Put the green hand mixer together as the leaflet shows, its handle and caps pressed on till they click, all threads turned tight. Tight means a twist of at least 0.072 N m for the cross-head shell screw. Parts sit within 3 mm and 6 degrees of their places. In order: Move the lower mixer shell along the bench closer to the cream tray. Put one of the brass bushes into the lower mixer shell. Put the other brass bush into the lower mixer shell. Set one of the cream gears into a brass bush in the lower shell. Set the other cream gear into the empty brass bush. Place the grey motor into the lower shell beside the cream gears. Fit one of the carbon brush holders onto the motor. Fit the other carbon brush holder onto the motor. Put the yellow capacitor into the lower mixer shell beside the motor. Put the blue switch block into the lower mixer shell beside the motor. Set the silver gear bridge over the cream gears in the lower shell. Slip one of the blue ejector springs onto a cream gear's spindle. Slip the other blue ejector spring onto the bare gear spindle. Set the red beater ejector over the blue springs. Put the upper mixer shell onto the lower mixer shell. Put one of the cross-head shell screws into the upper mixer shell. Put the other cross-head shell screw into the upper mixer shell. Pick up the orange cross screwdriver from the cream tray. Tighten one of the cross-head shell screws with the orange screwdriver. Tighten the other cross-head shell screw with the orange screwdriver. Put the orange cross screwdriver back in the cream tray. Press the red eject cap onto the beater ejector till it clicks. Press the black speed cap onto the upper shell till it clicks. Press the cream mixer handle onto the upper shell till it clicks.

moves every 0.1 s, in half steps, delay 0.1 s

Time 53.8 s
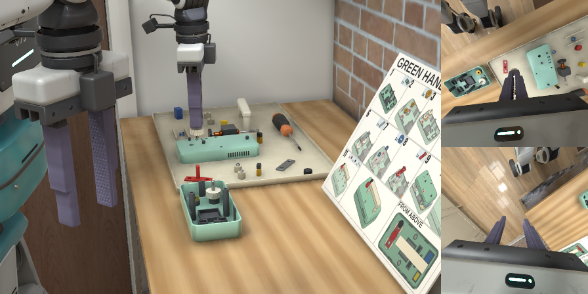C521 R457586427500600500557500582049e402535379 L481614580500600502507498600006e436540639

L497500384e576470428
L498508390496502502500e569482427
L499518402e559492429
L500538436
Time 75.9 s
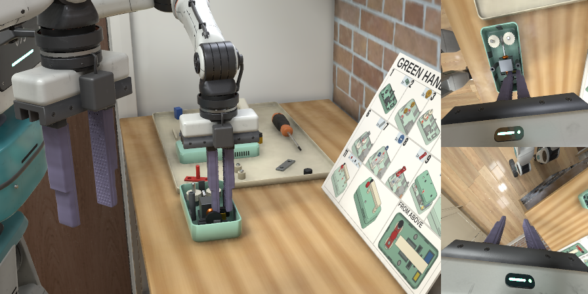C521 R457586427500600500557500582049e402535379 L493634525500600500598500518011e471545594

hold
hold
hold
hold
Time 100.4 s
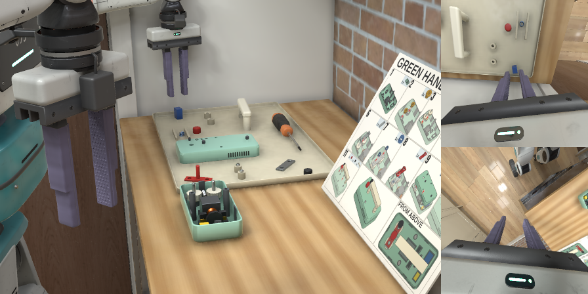C521 R457586427500600500557500582049e402535379 L464625676500600500409500460026e394563651

L499542498
L497546499500502500500
L500538500
L500520500
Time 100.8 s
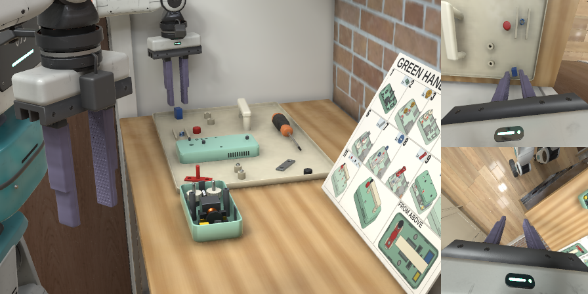C521 R457586427500600500557500582049e402535379 L464632676500600500408500460026e393563651

L500506500
hold
L500500500500500500474
hold
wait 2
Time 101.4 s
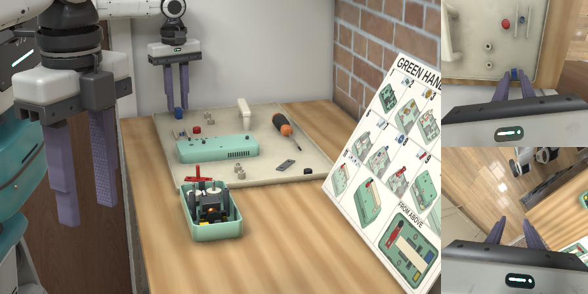C521 R457586427500600500557500582049e402535379 L464635676500600500408500460026e393563651

hold
hold
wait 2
L500472500
L500442500
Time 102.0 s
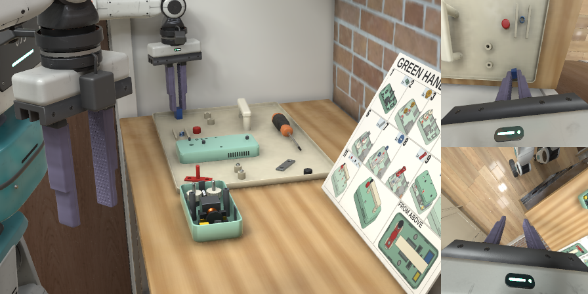C521 R457586427500600500557500582049e402535379 L464635676500600500408500460015e393563651

L501426497
L503424488501502502500
L509440454501514502500
L517464421500526500500e502504499
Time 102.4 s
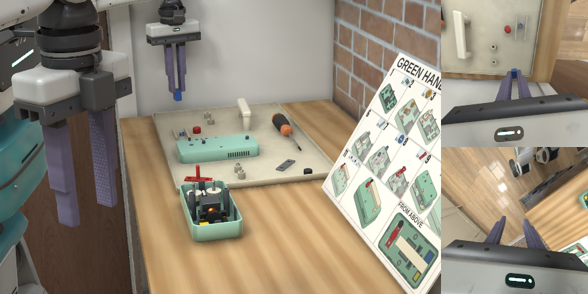C521 R457586427500600500557500582049e402535379 L464620675500600500408500461015e394562651

L520484399500532500500e504504500
L522496389498536501500e512494501
L522500385498538501500e521488501
L522500385497536499500
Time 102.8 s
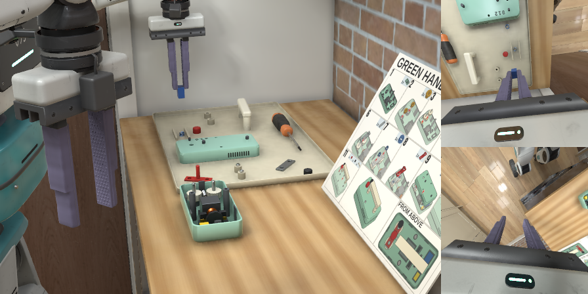C521 R457586427500600500557500582049e402535379 L468615654500600501401500483015e395562651

L522502385497536499500
L524502384496536502500
L524502384496536502500
L524502384497536499500
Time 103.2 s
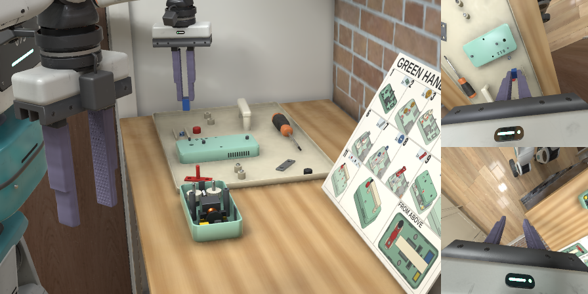C521 R457586427500600500557500582049e402535379 L473615629500600501401500511015e402557651

L524500384497536499500
L524500384497538499500e578450478
L524502384497538499500
L525500386497536499500
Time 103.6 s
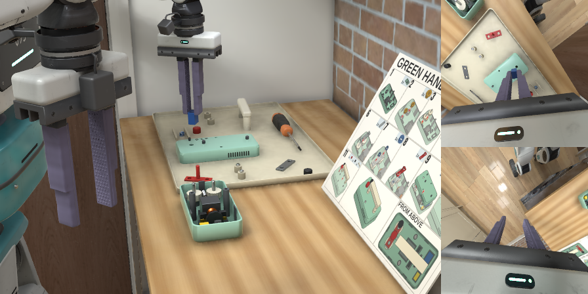C521 R457586427500600500557500582049e402535379 L478615604500600501407499538015e418547648

L522500385498536501500
L524500384498536501500
L524500384497536499500e586464434
L524500384497536499500e582468427
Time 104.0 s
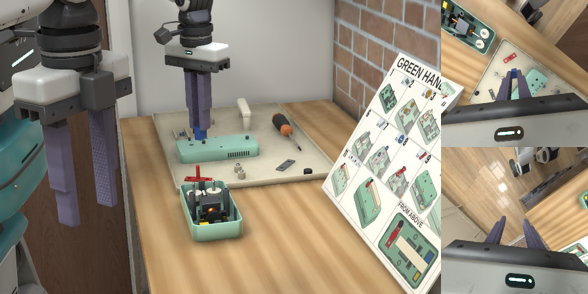C521 R457586427500600500557500582049e402535379 L483615579500600501421499562015e438538638

L524500384497536499500e579478420
L525500386497536499500e572484414
L523500387497536499500
L525500386497536499500
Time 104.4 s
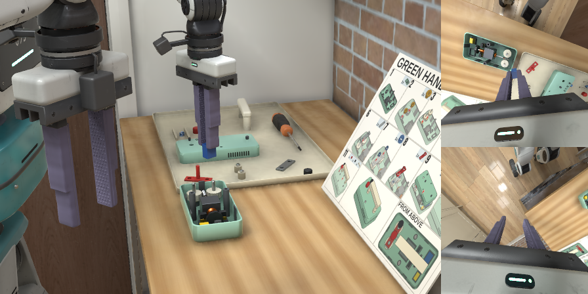C521 R457586427500600500557500582049e402535379 L488615554500600501441499581015e455532620

L523500387500536500500
L522502389499536498500e544502399
L520510399497534499500e533506408
L517522416497528499500
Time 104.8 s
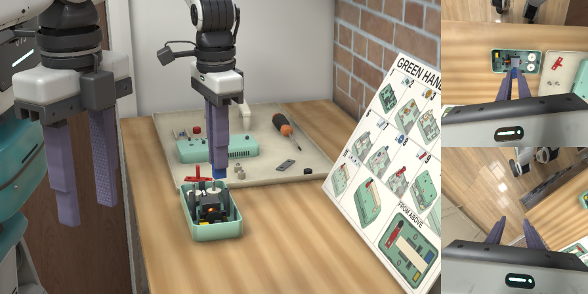C521 R457586427500600500557500582049e402535379 L493615529500600501466499594015e467532598

L512542447499516498500
L507558477499506498500
L502560495
L500550500
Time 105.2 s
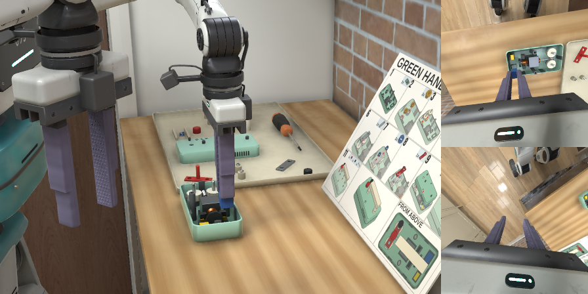C521 R457586427500600500557500582049e402535379 L495624516500600501479499598015e472538585

L501528502
L501510502
hold
hold
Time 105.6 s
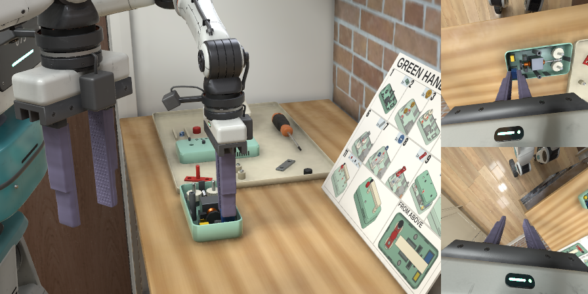C521 R457586427500600500557500582049e402535379 L496631516500600500479500598015e473542585

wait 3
L500500500
L500502500
L500506500
L500508500
L500508500
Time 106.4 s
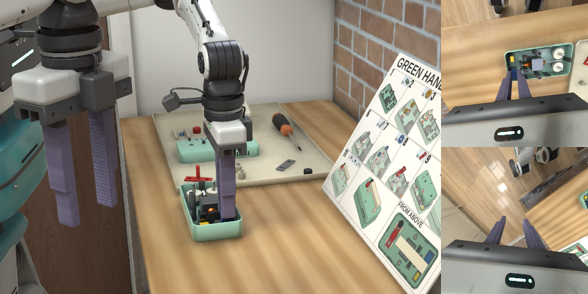C521 R457586427500600500557500582049e402535379 L495632517500600500479500598015e473542585

L500508500
L500506500
L500500500
hold
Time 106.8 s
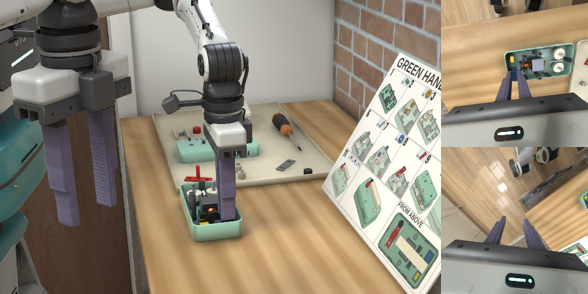C521 R457585427500600500557500582049e402535379 L495632517500600500479500598015e473543585

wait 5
L502500499
hold
hold
L501502497
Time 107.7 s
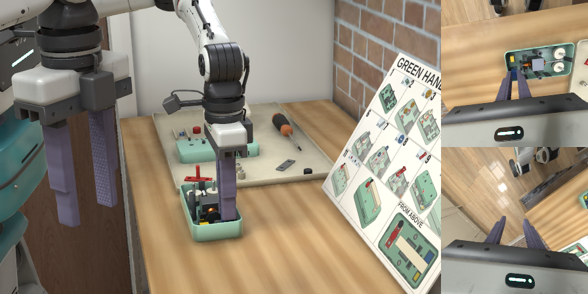C521 R457586427500600500557500582049e402535379 L496632517500600500479500598015e473543585

L500502500
hold
L499502503
L497502504
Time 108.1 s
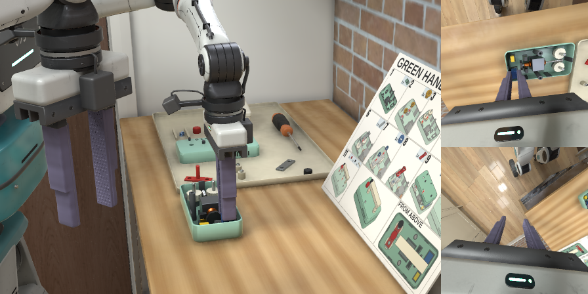C521 R457586427500600500557500582049e402535379 L496632516500600500479500598015e473543585

L498502501
L499502498
hold
L502502499
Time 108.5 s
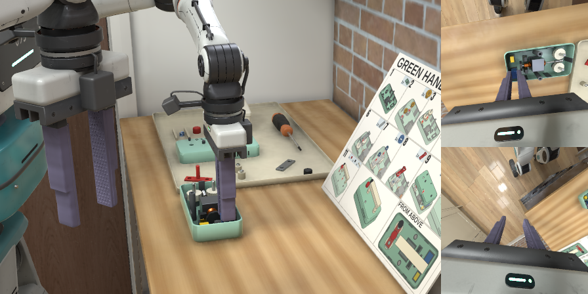C521 R457586427500600500557500582049e402535379 L495633517500600500479500598015e473543585

hold
L500502500
hold
hold
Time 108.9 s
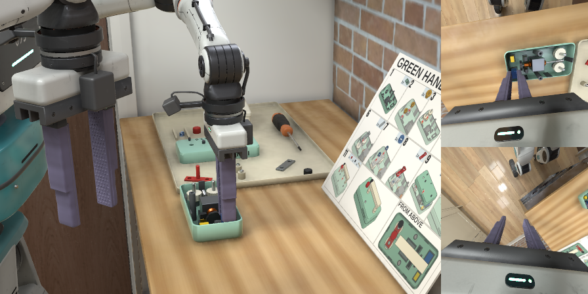C521 R457586427500600500557500582049e402535379 L496633516500600500479500598015e473543585

L500502500500500500510
L500502500500500500506
hold
hold
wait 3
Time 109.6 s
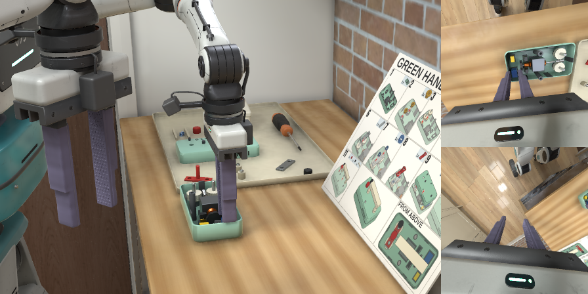C521 R457586427500600500557500582049e402535379 L496633516500600500479500598020e473543585

hold
L499474503
L501448506
L513444527500492500500
L525456557500482500503
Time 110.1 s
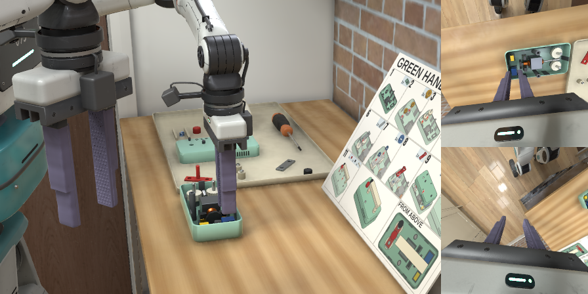C521 R457586427500600500557500582049e402535379 L496627517500600500479500598021e472541586

L536474583500474500500e481484562
L543492599500470500500e479492566
L546500604500468500500e477502567
L546500604501468502500e476504561
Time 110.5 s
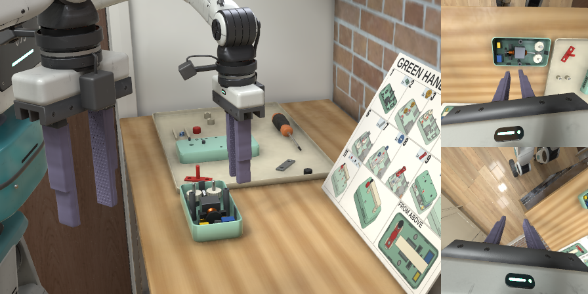C521 R457586427500600500557500582049e402535379 L503621533500600500462500593024e468537598

L546500604501468502500e477506553
L546500604502468499500e477508549
L544502605502468499500e475508545
L544500605500468500503e480508536
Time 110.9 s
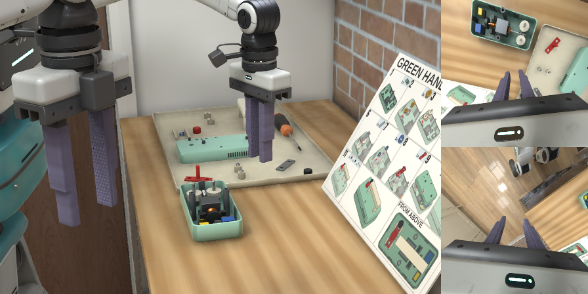C521 R457585427500600500557500582049e402535379 L513621556500600500441500581024e463539611

L546500604500470500500e484508528
L546502604502470499504e486510522
L543502599502470499500e492512515
L539502590502472499500e497512508
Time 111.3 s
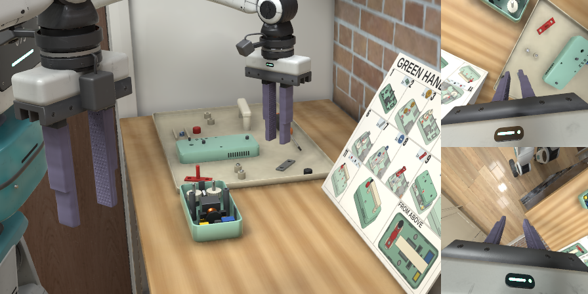C521 R457586427500600500557500582049e402535379 L523621580500600499423500564028e459541618

L528512562502482499500e501512502
L516522532502490499500e502512499
L506518513e502508499
Le500502500
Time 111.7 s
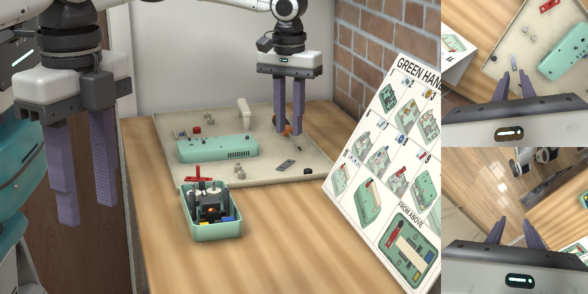C521 R457586427500600500557500582049e402535379 L529624594500600500414500552028e459544619

L500502500
hold
hold
hold
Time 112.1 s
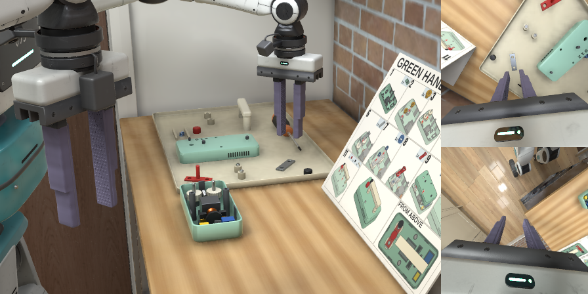C521 R457586427500600500557500582049e402535379 L529625594500600500414500552028e459544619

hold
L496520491
L492542484
L489554481
L489554481
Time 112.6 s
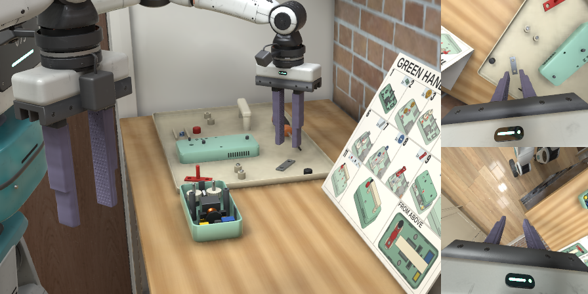C521 R457586427500600500557500582049e402535379 L528631592500600500414500552028e460546619

L491548486
L497538495e503512496
L499520498e503504496
L500506500e503498496
